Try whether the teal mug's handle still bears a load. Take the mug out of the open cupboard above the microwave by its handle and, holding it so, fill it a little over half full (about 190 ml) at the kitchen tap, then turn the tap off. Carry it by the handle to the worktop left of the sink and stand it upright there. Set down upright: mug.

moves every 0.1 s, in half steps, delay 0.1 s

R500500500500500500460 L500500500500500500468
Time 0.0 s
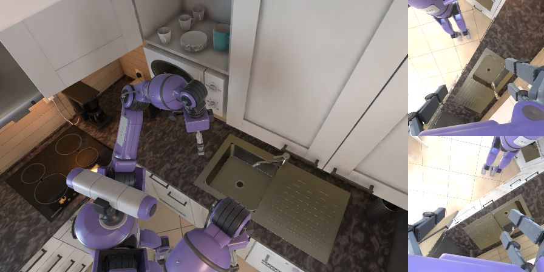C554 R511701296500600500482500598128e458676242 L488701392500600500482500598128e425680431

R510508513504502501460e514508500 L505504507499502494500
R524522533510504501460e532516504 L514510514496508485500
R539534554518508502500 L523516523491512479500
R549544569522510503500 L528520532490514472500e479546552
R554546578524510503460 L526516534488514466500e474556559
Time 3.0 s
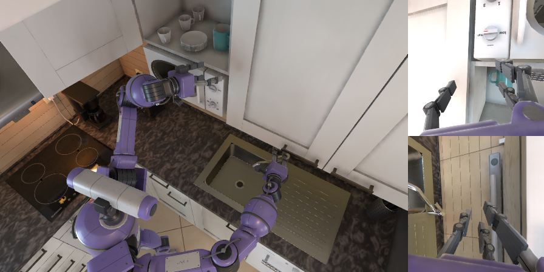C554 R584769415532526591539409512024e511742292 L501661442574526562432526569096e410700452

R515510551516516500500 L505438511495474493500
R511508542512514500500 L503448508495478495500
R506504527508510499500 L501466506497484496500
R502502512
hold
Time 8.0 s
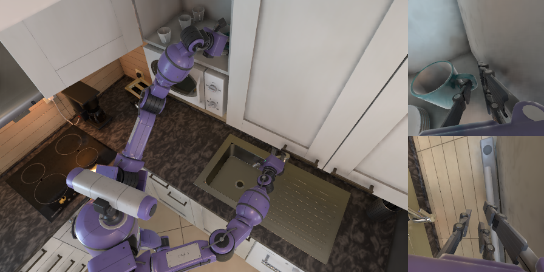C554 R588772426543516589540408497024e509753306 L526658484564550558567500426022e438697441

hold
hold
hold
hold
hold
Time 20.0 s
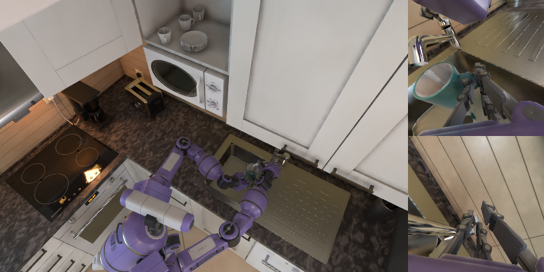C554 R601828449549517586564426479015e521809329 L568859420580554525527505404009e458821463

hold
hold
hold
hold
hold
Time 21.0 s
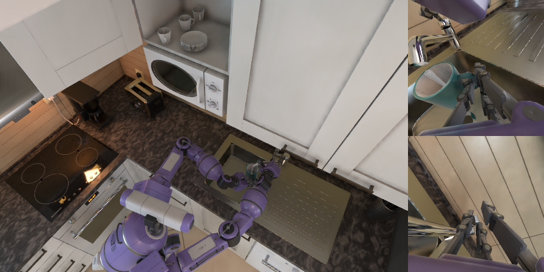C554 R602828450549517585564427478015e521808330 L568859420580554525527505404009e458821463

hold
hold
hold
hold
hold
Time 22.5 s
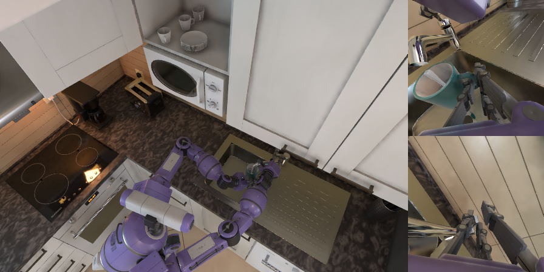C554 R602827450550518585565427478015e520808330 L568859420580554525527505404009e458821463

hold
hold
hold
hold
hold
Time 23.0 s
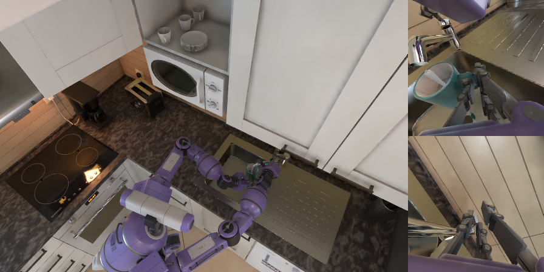C554 R602827450550518585565427478015e520808330 L568859420580554525527504404009e458821463

hold
hold
hold
hold
hold
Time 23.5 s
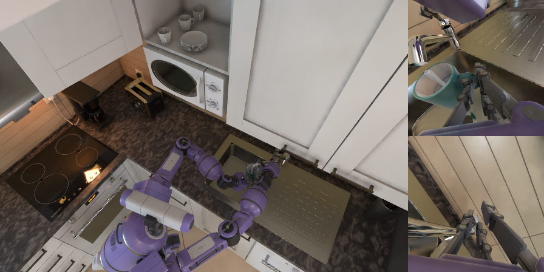C554 R602827450550518585565427478015e520808330 L568859420580554525527504404009e458821463

R496504499
R492510499495494491500
R486518496491488479500
R482524496488484472500
R482528496484484470500
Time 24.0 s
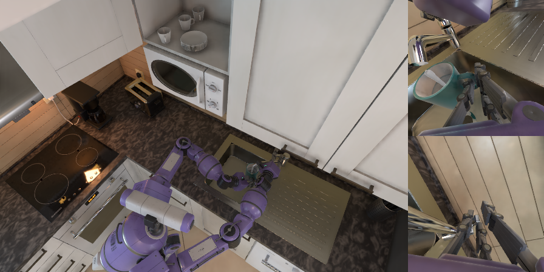C554 R600830449547515587554417485013e522813327 L568859420580554525527504404009e458821463

R484528498484486470500
R486528498484488472500
R488522500489492480500
R492516501493494491500
R494512501496496497500
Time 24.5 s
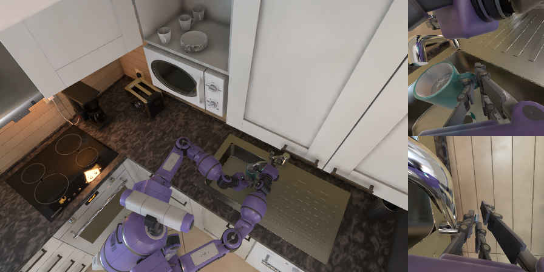C554 R598834448543514589533406499011e523820325 L568859420580554525527504404009e458821463

hold
R494510501
hold
R494510501499498504512
R496508501499500506500
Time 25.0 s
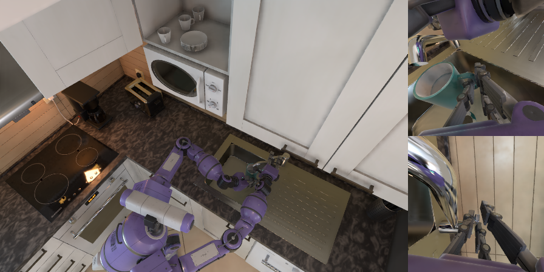C554 R598834448543514589532405499010e523821325 L568859420580554525527504404009e458821463

R496506501501500508500 L498498502
R496506501503500508500 L488494517502496498500
R496504501503500508500 L475490533504490499500
R500496502503500506500 L463486552506484499500
R498492498 L453482562506480499500
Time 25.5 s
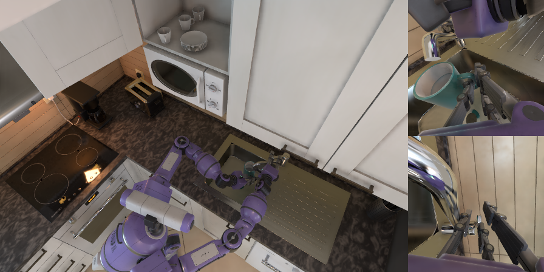C554 R598834449542515589537407498022e523820325 L563857427579553532534506406009e453819465

R492492481502502502500 L446478569504476499500
R483488461502502502500 L441478575504474501500
R472484442 L439476577504472501500
R465480429500500502500 L435476578502472500500
R467478427e512414425 L433476578502470500500
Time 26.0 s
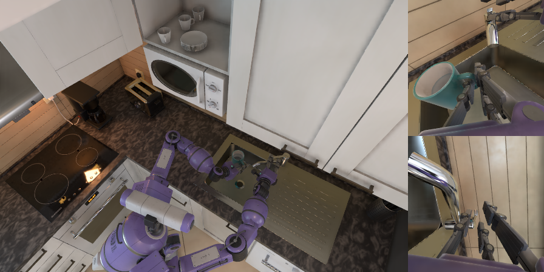C554 R593831439543514589539408496022e527806314 L549852445571552548553506416009e443810468

R470476435 L433478576502470502500
R475476448500498502500 L436482574502470502500
R477480461 L433484576502468500500
R485488478 L429488575502468500500
L429490575502468502500
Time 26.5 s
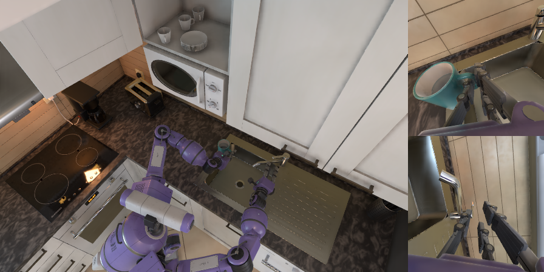C554 R586826424543515589540408496022e528788296 L529847468552552568577505436009e427792468

L430494573502468502500
L430498569504468503500
L433500564504470503500
L438504556502474502500
L447508547500478502500e483484494
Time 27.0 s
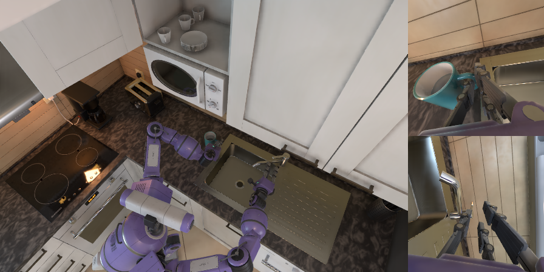C554 R586826424543515589540408496022e529788296 L511847487531552580592506460009e419781464

L454510540502480502500
L466516530502484502500
L477524519502490502500
L489522509
L496520501
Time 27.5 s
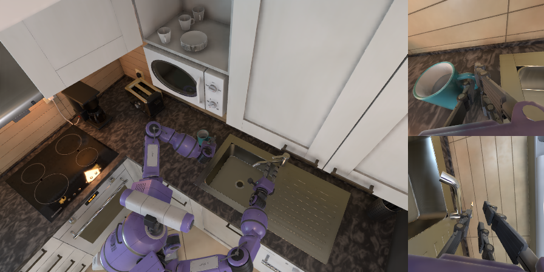C554 R586826424543515589540408496022e529788296 L503853494521552583596506472009e418781464

L503516496
L503512496
L503508496
hold
hold
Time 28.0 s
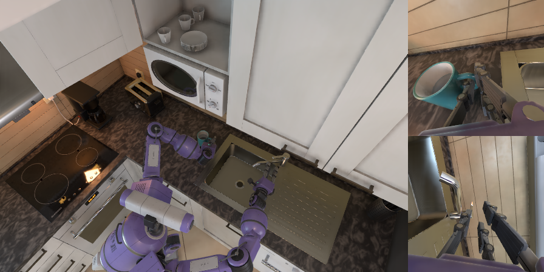C554 R586826424543515589540408496022e528788296 L503855494521551584596508472009e420783465

L500508498496500499514
L500506498
hold
L500504498
hold
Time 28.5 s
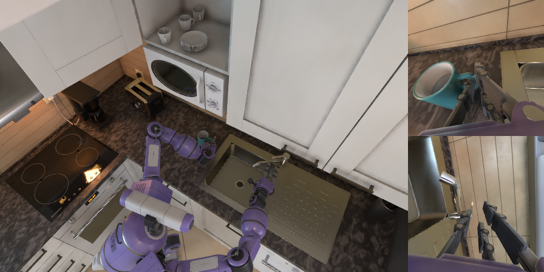C554 R586826424543515589540408496022e529788296 L503855494521551583596507472009e419783465

L501502496
L498494488
L494484473
L490472456
L487466446
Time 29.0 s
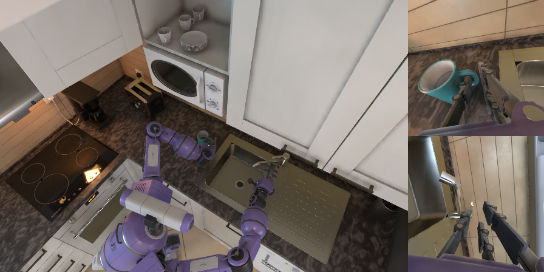C554 R586826424543515589540408496022e529788296 L502851488521552583596507471023e419781464

L485464444
L485464446500500500500
L487468450
L489476458
L495486477
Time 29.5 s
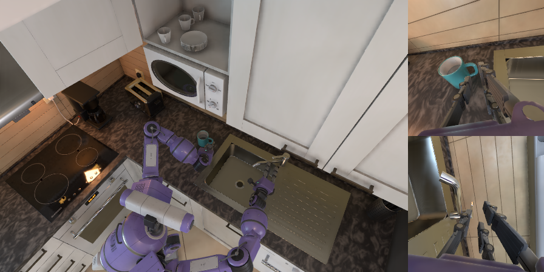C554 R586826424543515589540408496022e529788296 L498842474521552583596507471023e418779464

hold
hold
hold
hold
hold
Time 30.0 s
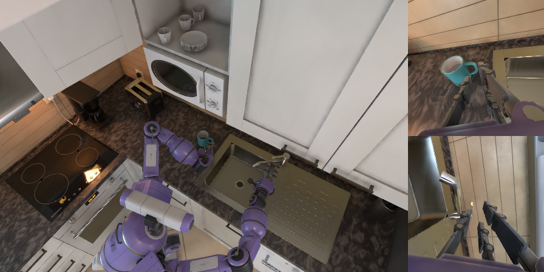C554 R586826424543515589540408496022e529788296 L498842473521552583596507471023e418780464

hold
hold
hold
hold
hold
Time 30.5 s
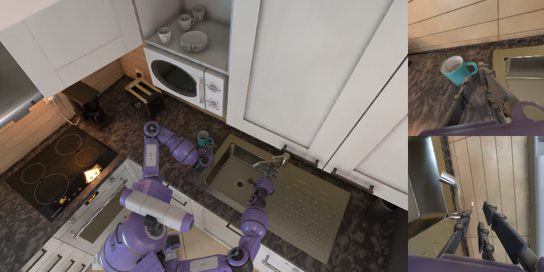C554 R586826424543515589540408496022e529788296 L498842473521552583596507471023e418780464

hold
hold
hold
hold
hold
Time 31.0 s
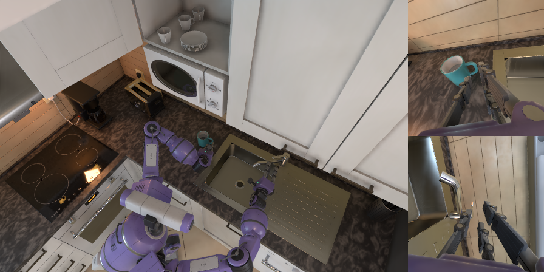C554 R586826424543515589540408496022e529788296 L498842473521552583596507471023e418780464

hold
hold
hold
hold
hold
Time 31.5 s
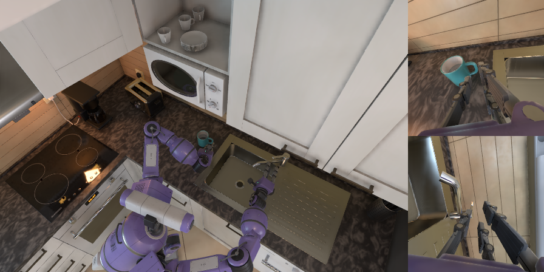C554 R586826424543515589540408496022e529788296 L498842473521552583596507471023e418780464

done
